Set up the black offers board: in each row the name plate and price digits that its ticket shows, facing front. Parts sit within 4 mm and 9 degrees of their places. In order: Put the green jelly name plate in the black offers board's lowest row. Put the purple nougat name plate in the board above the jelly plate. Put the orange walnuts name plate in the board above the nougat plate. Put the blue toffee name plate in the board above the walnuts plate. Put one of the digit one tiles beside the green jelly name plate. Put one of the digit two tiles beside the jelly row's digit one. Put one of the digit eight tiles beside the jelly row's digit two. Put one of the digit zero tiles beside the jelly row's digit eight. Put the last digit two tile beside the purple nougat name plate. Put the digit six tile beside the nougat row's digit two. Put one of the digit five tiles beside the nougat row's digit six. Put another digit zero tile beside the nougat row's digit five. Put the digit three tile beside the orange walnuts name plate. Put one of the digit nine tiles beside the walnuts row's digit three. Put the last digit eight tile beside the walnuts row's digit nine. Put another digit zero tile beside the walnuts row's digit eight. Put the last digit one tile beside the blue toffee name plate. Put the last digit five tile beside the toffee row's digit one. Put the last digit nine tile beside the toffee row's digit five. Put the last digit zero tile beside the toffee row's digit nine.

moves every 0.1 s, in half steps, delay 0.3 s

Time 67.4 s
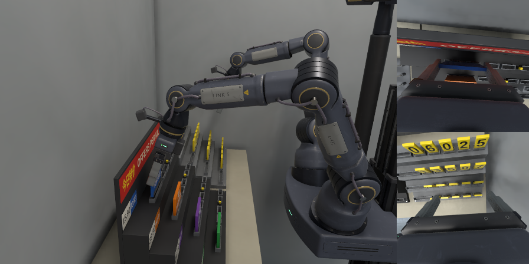C519 R530593603466594503509500600110e621518574 L475600452466594503510500600099e566529420

L502506500
hold
L502500498
hold
hold
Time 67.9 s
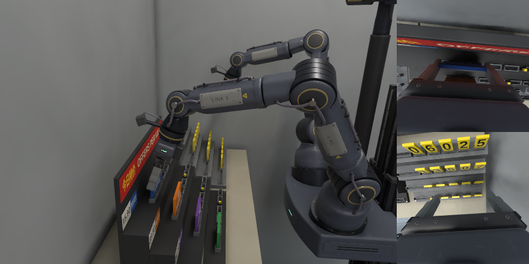C519 R530593603466594503509500600110e621518574 L475603452466594503510500600099e566530420

hold
R501510508500500500460 L504498500500500500510
R500522518500500500460 L504496500500500500508
R497540532500500500460 L506488499
R496554543500500500460 L510474499
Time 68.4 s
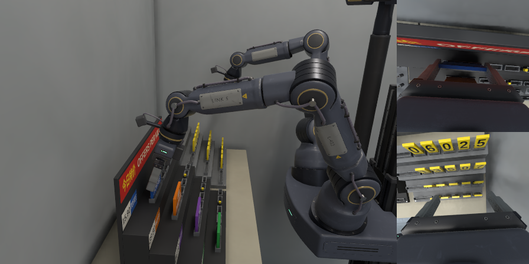C519 R530593603466594503509500600110e621518574 L475603452466594503510500600099e566530420

R493572553500500500460 L518456498
R489580555500500502469 L526442496
R486580547 L535438487
R485570531 L546446476
R487550515502502500500 L559466459
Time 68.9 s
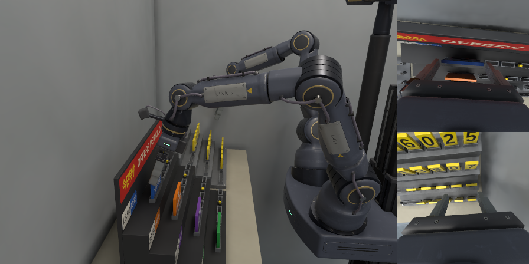C519 R528610616466594502509501600052e606519575 L479595451466594503510500600107e570527420

R493532507e466512501 L569484444
R496514500 L576494433
L578498433
L578500433
L576500433
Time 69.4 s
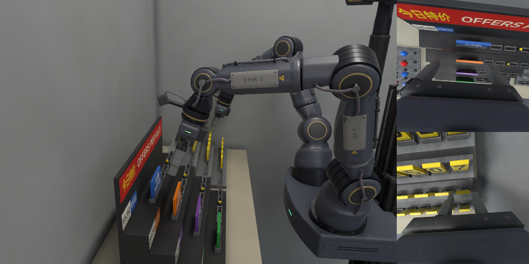C519 R525622620466594503510500600042e595523577 L494587439466594503510500600107e589521415

L567500442
L554500453
L539500466
L526500478
L515500489
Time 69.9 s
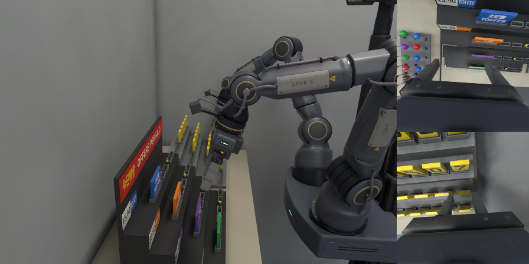C519 R525622620466594504510500600042e594523577 L512587423466594503510500600107e609518416

hold
hold
hold
hold
hold
R502498502
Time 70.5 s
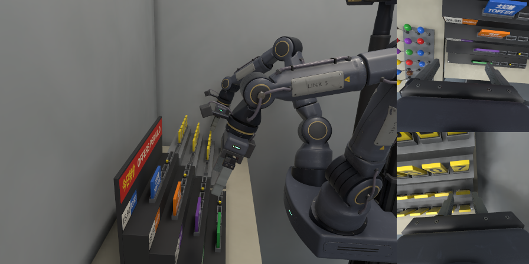C519 R525622620466594504510500600042e594523577 L516587421466594503509500600107e613517417

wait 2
R502500500
hold
R502500500
R498510500
R494522499
R490530499
R490532499
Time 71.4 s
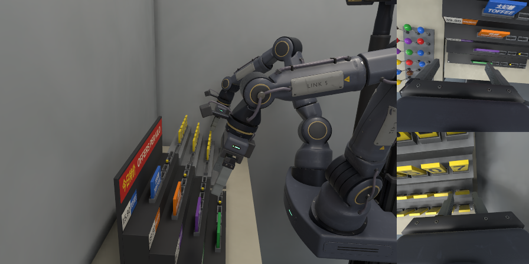C519 R524623621466594504510500600042e594523577 L516587421466594503509500600107e613517417

R494524503
R498514500
hold
hold
R502500500500500500487
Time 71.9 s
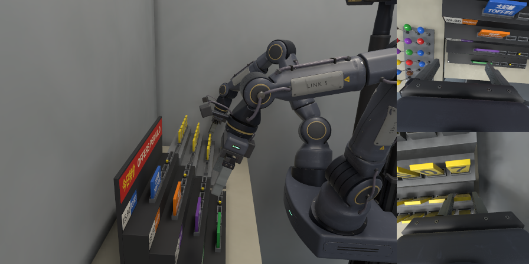C519 R522630621466594504510500600042e589526579 L516587421466594503509500600107e613517417

hold
hold
hold
hold
hold
R502496500
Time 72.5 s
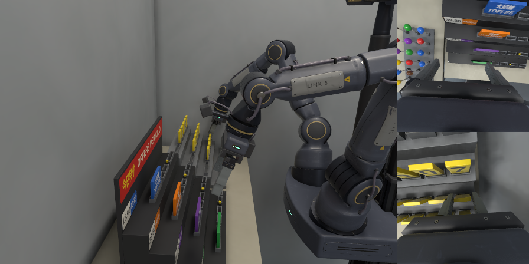C519 R522631621466594504510500600036e588526579 L516587421466594503509500600107e613517417

R502484500500500500492
R502470500
R508452497
R516436497
R521434492
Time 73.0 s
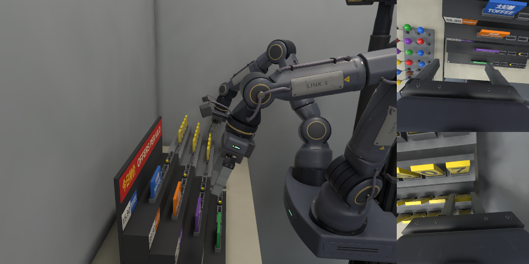C519 R522628621466594503510500600035e590525578 L516587421466594503509500600107e613517417

R523442484
R523454462
R519470436
R516484412
R513492400
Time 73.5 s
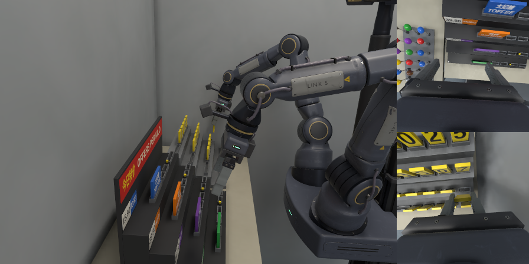C519 R526613618466594504510500599035e600521575 L516587421466594503509500600107e613517417

R509498395
R509504391
R507506393
R507508393
R507508391
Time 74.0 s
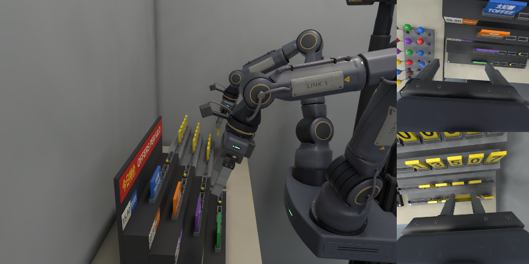C519 R529611591466594504510499600035e616517572 L516587420466594503509500600107e613517417

R507506393
R507506393
R507508393
R507508393
R507508395
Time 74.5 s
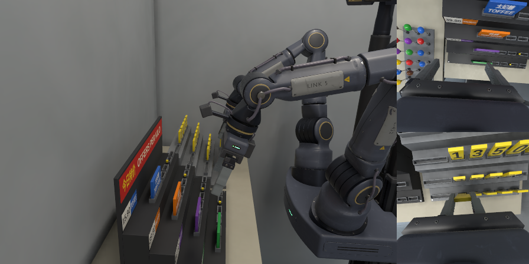C519 R530613562466594504510499600035e616517571 L516587420466594503509500600107e613517417

R509508393
R507508393e467492449
R507508391e467492439
R507508393e468494435
R507506393
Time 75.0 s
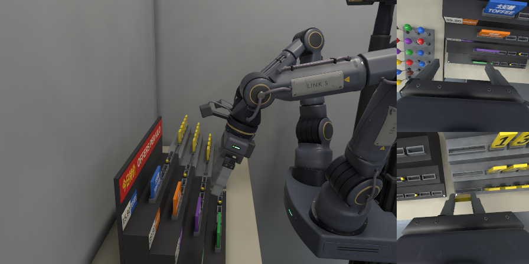C519 R532615536466594504510499600035e610516565 L516587420466594503509500600107e613517417

R507506395
R507508393
R507508393
R505510393
R503512395
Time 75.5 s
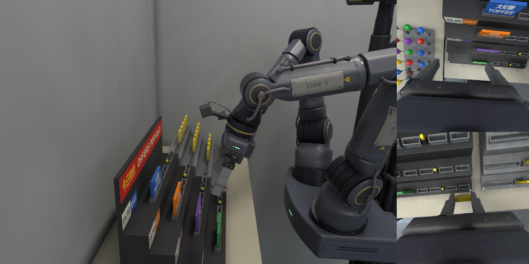C519 R533618504466594504510499599035e599515543 L516587420466594503509500600107e613517417

R497516402
R492520406
R482526429
R474532454
R466540477
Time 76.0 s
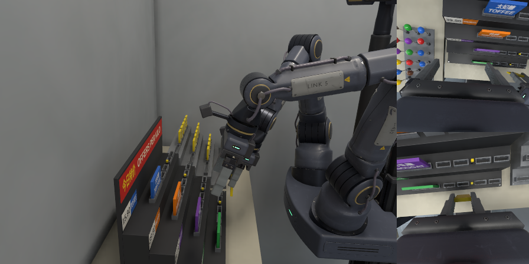C519 R532622476466594504510499599035e593520522 L516587420466594503509500600107e613517417

R463544491
R472540500
R486528501
R498512502
R502502502
